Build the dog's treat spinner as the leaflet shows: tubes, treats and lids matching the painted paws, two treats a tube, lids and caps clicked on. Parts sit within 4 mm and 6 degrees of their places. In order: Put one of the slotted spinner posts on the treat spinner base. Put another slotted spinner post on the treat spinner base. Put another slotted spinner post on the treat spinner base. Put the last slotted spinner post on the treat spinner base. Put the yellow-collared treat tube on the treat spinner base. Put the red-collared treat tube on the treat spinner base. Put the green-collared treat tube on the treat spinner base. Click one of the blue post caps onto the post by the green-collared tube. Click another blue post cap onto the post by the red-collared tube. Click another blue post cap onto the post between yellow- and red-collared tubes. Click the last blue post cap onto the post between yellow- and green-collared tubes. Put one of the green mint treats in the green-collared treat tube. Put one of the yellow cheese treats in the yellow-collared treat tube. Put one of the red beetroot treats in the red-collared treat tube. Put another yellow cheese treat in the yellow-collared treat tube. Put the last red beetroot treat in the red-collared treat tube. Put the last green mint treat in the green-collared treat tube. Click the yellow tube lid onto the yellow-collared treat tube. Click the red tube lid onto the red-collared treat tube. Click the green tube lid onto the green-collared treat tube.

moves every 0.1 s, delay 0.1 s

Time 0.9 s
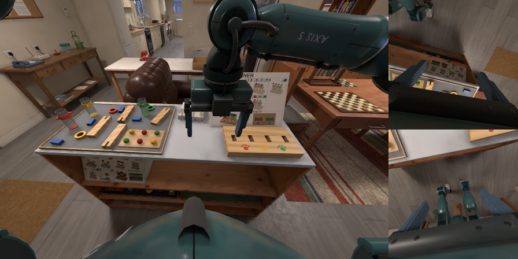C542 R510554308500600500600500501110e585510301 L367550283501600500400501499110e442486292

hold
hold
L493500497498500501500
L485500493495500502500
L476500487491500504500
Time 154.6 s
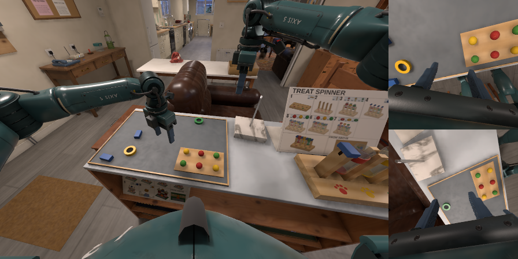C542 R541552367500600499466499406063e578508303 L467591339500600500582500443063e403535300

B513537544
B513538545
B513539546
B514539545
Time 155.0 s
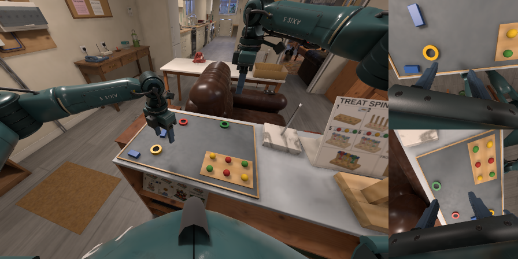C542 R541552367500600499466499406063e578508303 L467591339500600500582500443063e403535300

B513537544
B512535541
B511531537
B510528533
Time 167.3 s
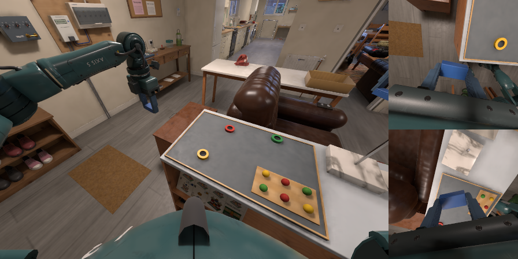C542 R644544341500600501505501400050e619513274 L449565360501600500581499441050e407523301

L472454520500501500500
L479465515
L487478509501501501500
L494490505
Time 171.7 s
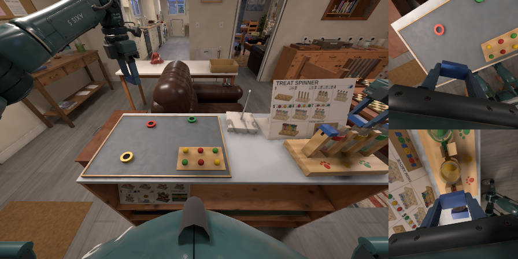C542 R644571341485599507503507400050e626526267 L438546368500600500580500440050e413515302

R504512497505500509500
R502510499502500504500
R500506500
R499503501
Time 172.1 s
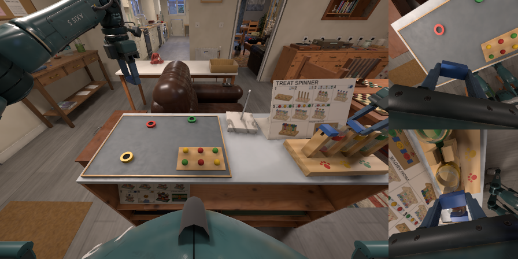C542 R646575340474596512501512401050e627529266 L438546368500600500580500440050e413515302

R498501501
R497500502
R496500503
R495500503
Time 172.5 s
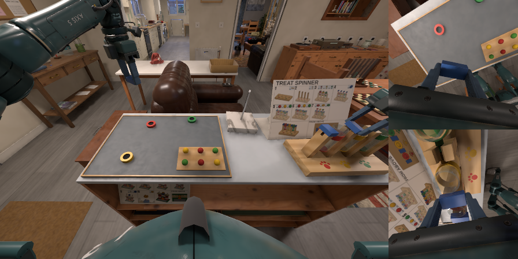C542 R645576340474596511501512401050e627529266 L438546368500600500580500440050e413515302

R496501503499500497500
R498502502497500493500
R498502501495500489500
R498502501494500487500
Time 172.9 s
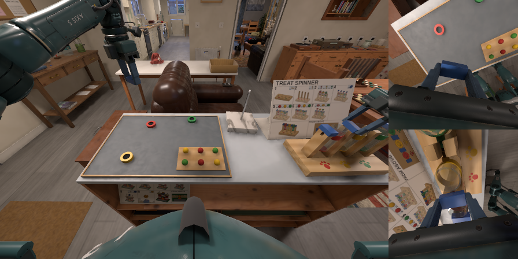C542 R643576341481598509502509400050e626528266 L438546368500600500580500440050e413515302

R499503501494500487500
R500503500494500488500
R502503499496500492500
R503502498
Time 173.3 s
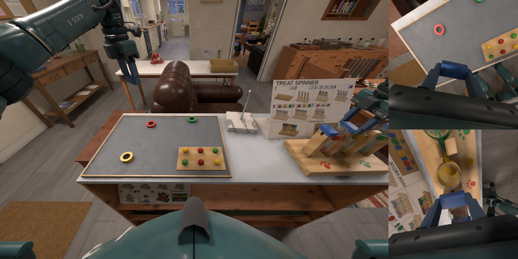C542 R643577341497600501503501400050e626527268 L438546368500600500580500440050e413515302

R504502497
hold
R502501499
hold
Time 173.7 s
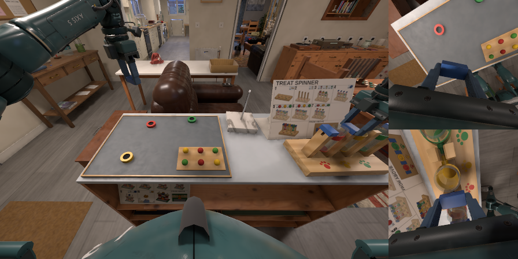C542 R644578340500600500503500400050e626527267 L438546368500600500580500440050e413515302

hold
hold
R500501500
R500502500
R500505500
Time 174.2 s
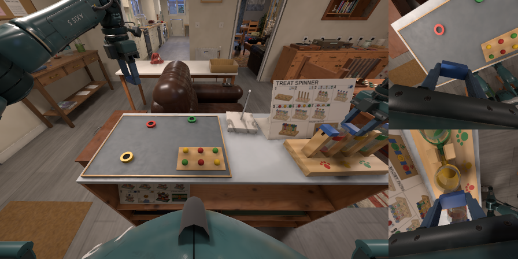C542 R645579340500600500503500400050e626527267 L438546368500600500580500440050e413515302

R500506500
R500508500
R500511500
R501512500499500500500
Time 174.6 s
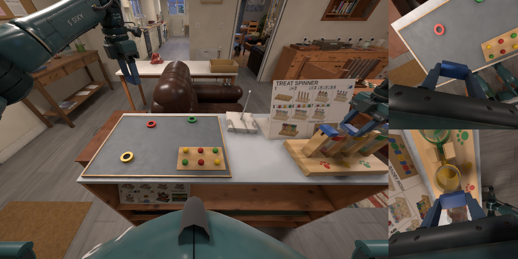C542 R645579341500600501503501400050e626528268 L439546368501600500580500440050e413515302

hold
R501509500
R501506500
R501502500e499495499
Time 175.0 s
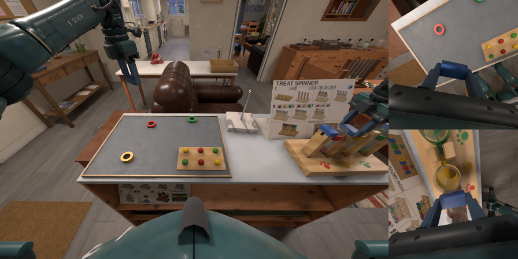C542 R645579341500600500503500400050e626528267 L439546368500600500580500440050e413515302

R501498500e499495501
R501496500
R500495500
hold
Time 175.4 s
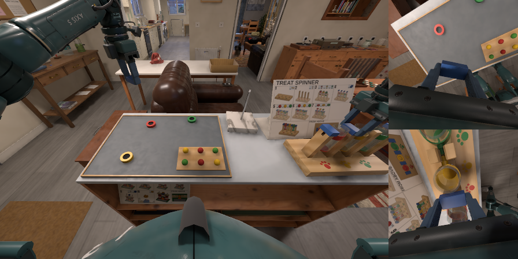C542 R645579340500600500503500400050e626526267 L438546368500600500580500440050e413515302

hold
R500498500
hold
hold
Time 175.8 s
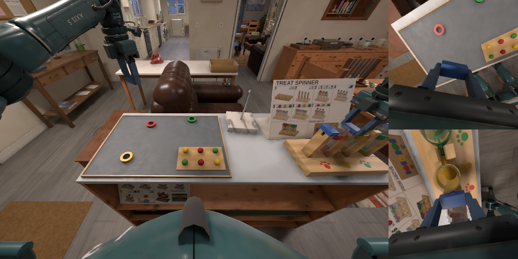C542 R645578340500600500503500400050e626526267 L439546368500600500580500440050e413515302

hold
R500501500
R500502500
R500503499
R500503499
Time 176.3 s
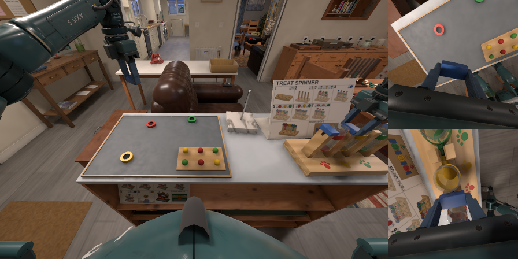C542 R645578340500600500503500400050e626526267 L438546368500600500580500440050e413515302

R500503499
R500502500500500500513
R500502500
hold
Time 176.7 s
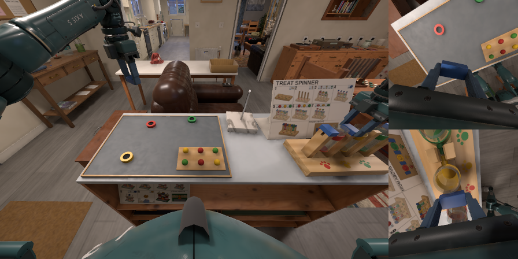C542 R645579340500600500503500400059e626527267 L438546368500600500580500440050e413515302

hold
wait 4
R500498500
R500490500
R499481500
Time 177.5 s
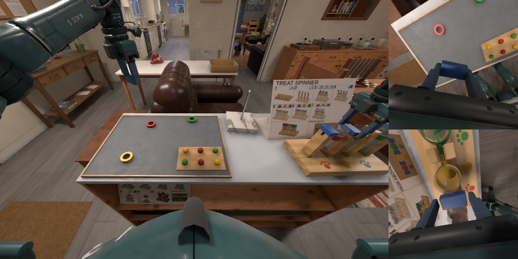C542 R645579340500600500503500400063e626527267 L438546368500600500580500440050e413515302

R491474499
R480474498500500500483
R461487497
R445504496
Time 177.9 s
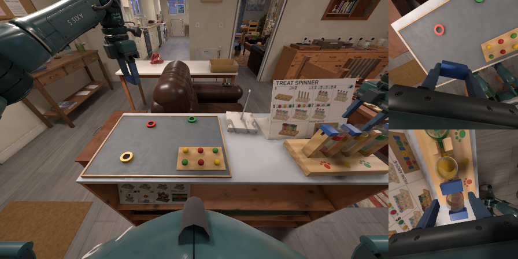C542 R636569340500600500503500400053e626524265 L438546368500600500580500440050e413515302

R436513496499501500500
R434515495e500499500
R434516495
R433516495
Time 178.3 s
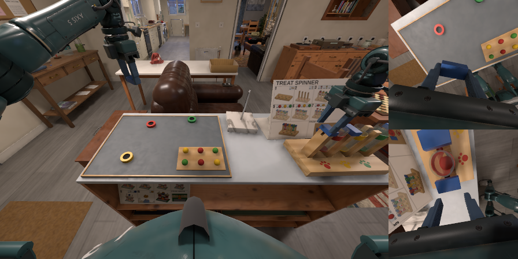C542 R610575337501600500502500400046e627524264 L438546368500600500580500440050e413515302

R434516495
R434515495
R433515495500501501500
R433515496e483492527
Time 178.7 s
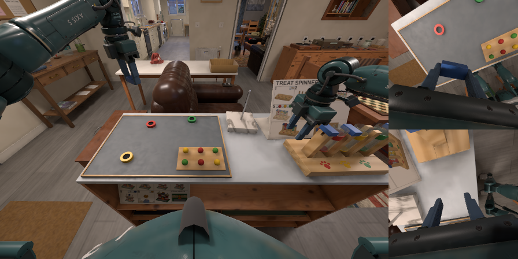C542 R583581335501600500502500400046e623524271 L438546368500600500580500440050e413515302

R433515496
R434515495500500500500
R434516495
R435515496
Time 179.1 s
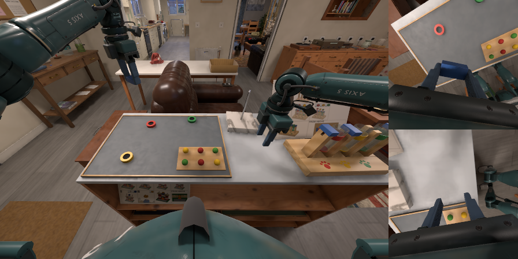C542 R555587333501600500501500400046e613522285 L438546368500600500580500440050e413515302

R434515495
R434514495500501501500e457498534
R434515495
R435515496
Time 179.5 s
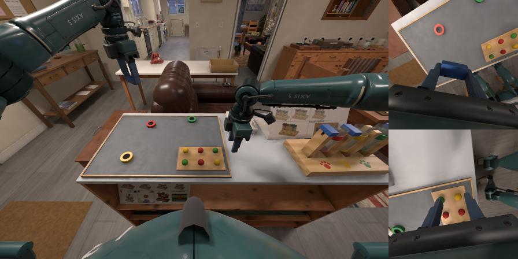C542 R531593330500600499501499400046e600522296 L438546368500600500580500440050e413515302

R435515496501500500500
R436514496
R437514496
R442513496
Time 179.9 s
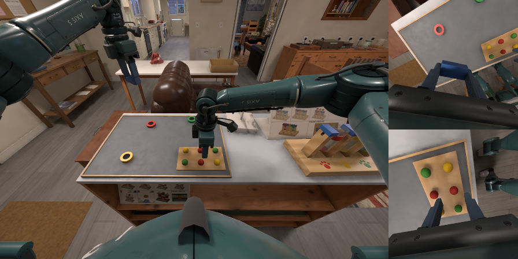C542 R501600328501600500500500400046e571526309 L438546368500600500580500440050e413515302

R456510497
R473506499
R488503500
hold
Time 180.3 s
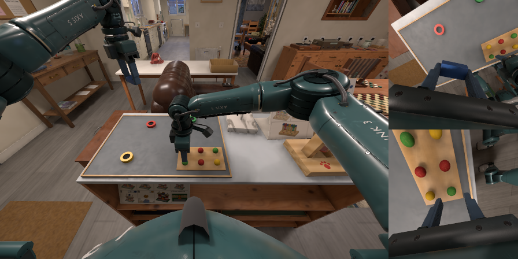C542 R488603327501600500500500400046e559529311 L438546368500600500580500440050e413515302

hold
hold
R500500500500501500500
R500501500
R500507501
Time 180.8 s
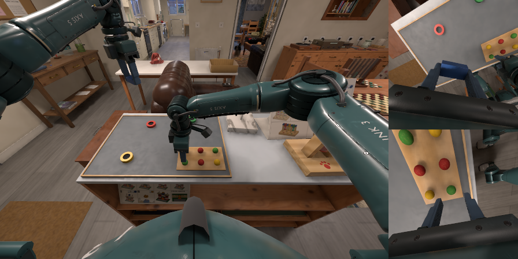C542 R487603327500600500500500400046e559529311 L438546368500600500580500440050e413515302

R499515502e495506501
R499524504e494511501
R498528504e493515501
R499528502e494516501
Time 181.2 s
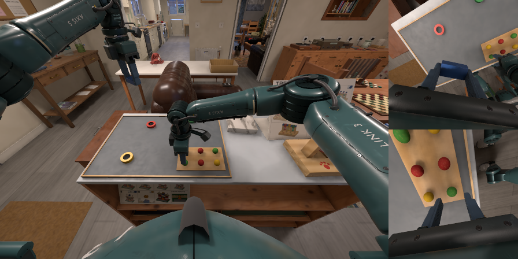C542 R487609328500600500500500400046e557532311 L438546368500600500580500440050e413516302

R500522501
R500515500
R500509500
R500504500
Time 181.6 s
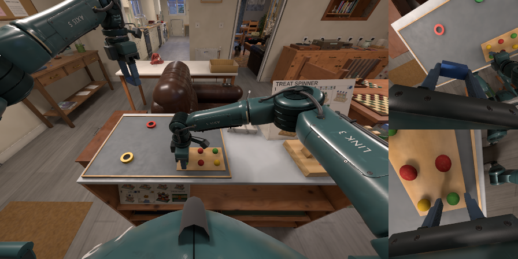C542 R487619328500600500500500400046e556538311 L438547368500600500580500440050e413516302

hold
R500500500
R500500500500500500460
R500500500500500500460
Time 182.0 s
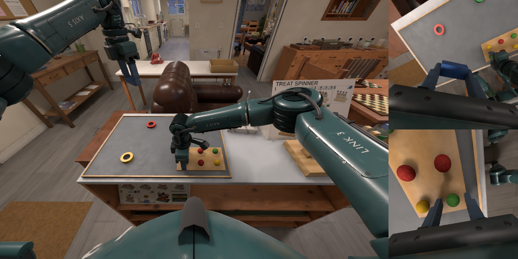C542 R487620328500600500500500400044e556538311 L438547368500600500580500440050e413516302

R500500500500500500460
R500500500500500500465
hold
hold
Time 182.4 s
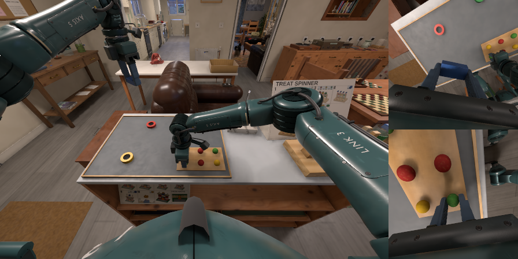C542 R487620328500600500500500400023e556538311 L438547368500600500580500440050e413516302

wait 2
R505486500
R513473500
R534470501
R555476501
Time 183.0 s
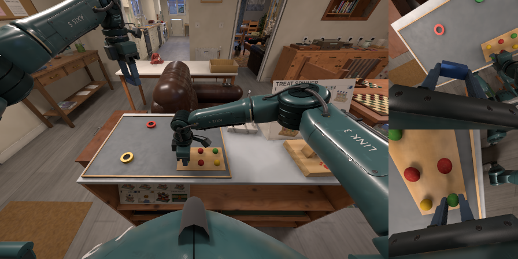C542 R491613328500600500500500400024e563533311 L439547368500600500580500440050e413516302

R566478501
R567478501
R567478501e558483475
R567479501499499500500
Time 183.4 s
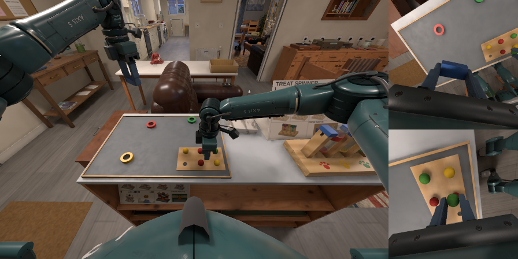C542 R517603329500600501500501400024e589526303 L438547368500600500580500440050e413516302

R567479501
R568478501
R567479501
R567479501500499500500
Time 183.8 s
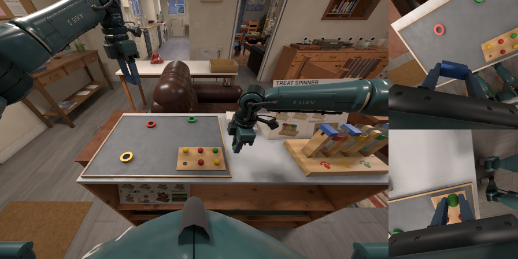C542 R545594330500600500500500400023e610523288 L439546368500600500580500440050e413515302

R567479501e535499458
R568478501e529499460
R568478502
R567479502
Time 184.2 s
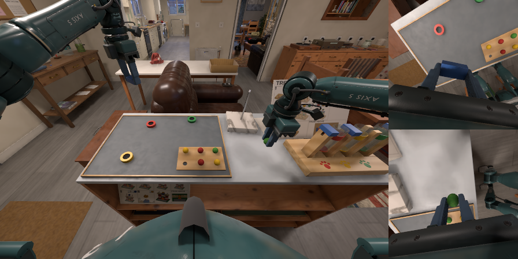C542 R573585331499600501501501400023e623523271 L439546368500600500580500440050e413515302

R567479501
R567479501500499499500
R567479502
R568479502
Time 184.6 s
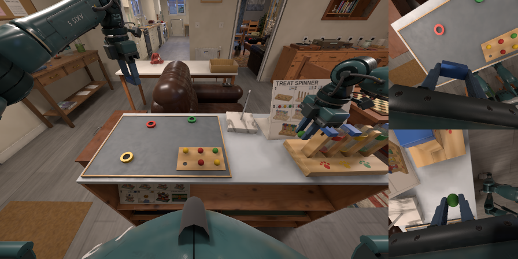C542 R600576332499600501502501400023e629526260 L438546368500600500580500440050e413515302

R568478502e503497490
R568478502
R567478502499499499500
R566480502
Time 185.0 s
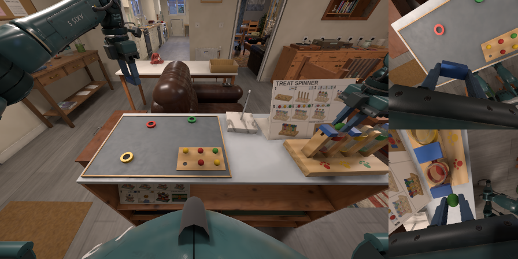C542 R628567333499600501502501400023e629525258 L438546368500600500580500440050e413516302

R559487503
R548497502
R528510501
R511519501
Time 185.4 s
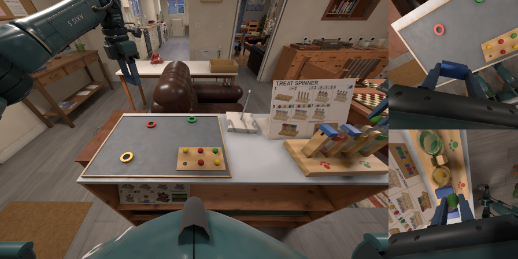C542 R650563333499600500503500400023e627523263 L438546368500600500580500440050e413516302

R502516501
hold
hold
hold
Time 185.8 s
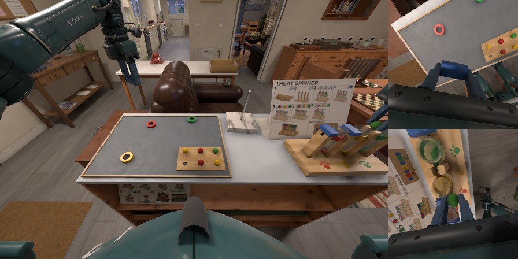C542 R651568334500600500503500400023e627525263 L438546368500600500580500440050e413516302

B500499498
B502496492
B504491484
B506486475
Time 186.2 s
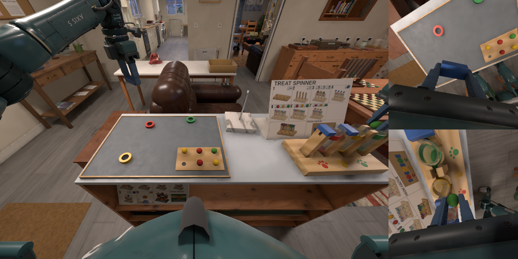C542 R651568334501600500503500400023e628525263 L439546368501600500580500440050e413516302

R502501500500500501500 B508481467
B510477459
B512474452
B513471446
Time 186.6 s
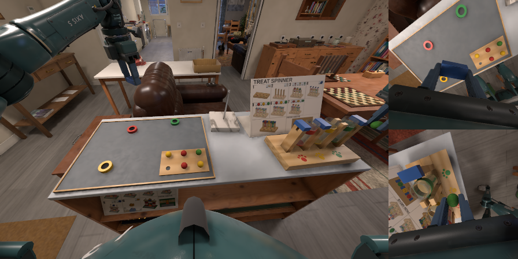C542 R651568334500600500503500400023e628525263 L439546368500600500580500440050e413516302

B514467440
B514464435
R501501500 B515462431
B516461429
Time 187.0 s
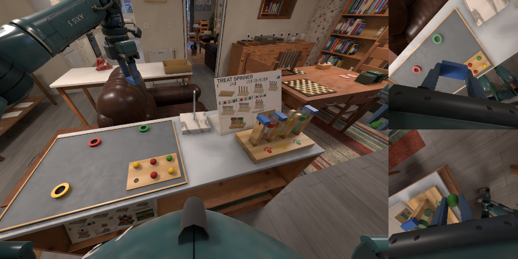C542 R651568334500600500503500400023e627525263 L439546368500600500580500440050e413516302

B517460427
B517459426
B516459426
B516460428
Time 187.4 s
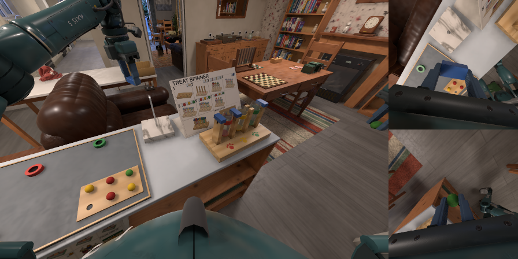C542 R651568334500600500503500400023e627525263 L438546368500600500580500440050e413516302

B516461430
B515464434
B514466438
B513469444
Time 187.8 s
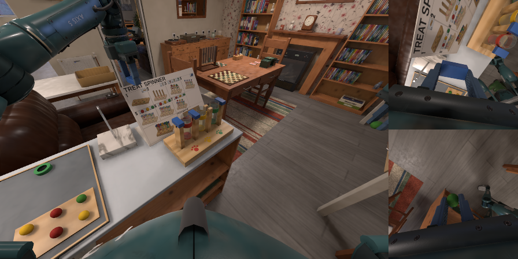C542 R651568334500600500503500400023e627525263 L438546368500600500580500440050e413516302

B512473450
B510477457
B508481464
B507485472
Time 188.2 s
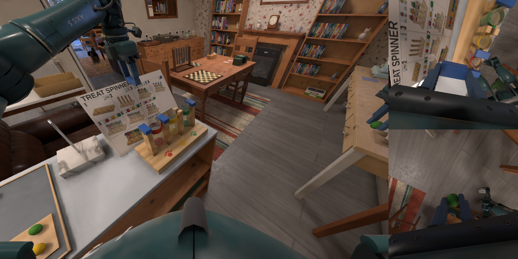C542 R651568334500600500503500400023e627525263 L438546368500600500580500440050e413515302

B505490481
B503494490
hold
hold
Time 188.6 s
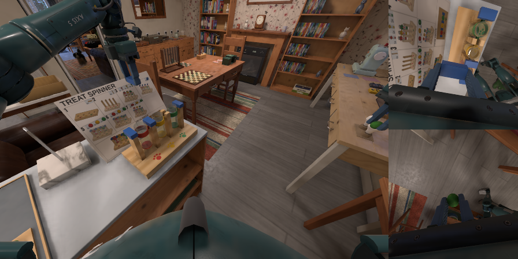C542 R651568334500600500503500400023e627525263 L438546368500600500580500440050e413515302

hold
hold
hold
L506505499
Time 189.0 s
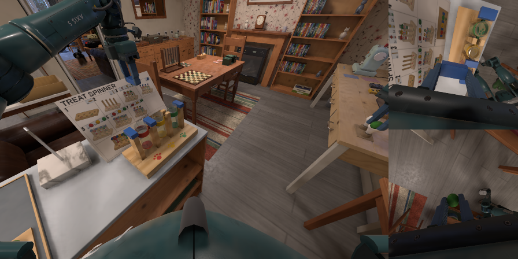C542 R651568334500600500503500400023e627525263 L438546368500600500580500440050e413516302

L514513499
L527525498
L538534497
L543539496
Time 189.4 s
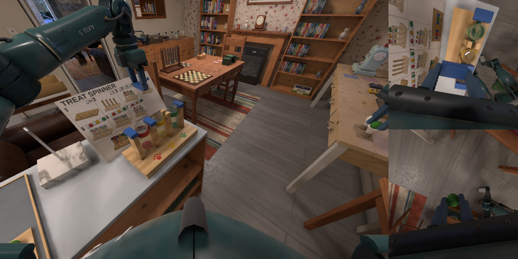C542 R651568334500600500503500400023e627525263 L448555367500600500580500440050e414520304

L542537497
L532529498
L520519498
L509509499500499499500
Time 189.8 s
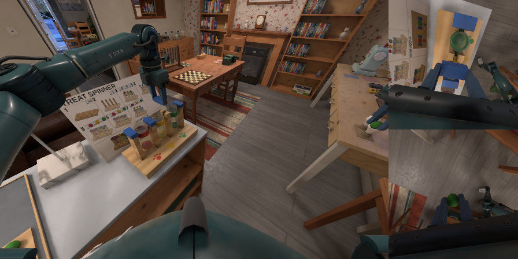C542 R651568334500600500503500400023e627525263 L462568367500600500580501440050e419526306

hold
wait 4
L499499500
hold
hold
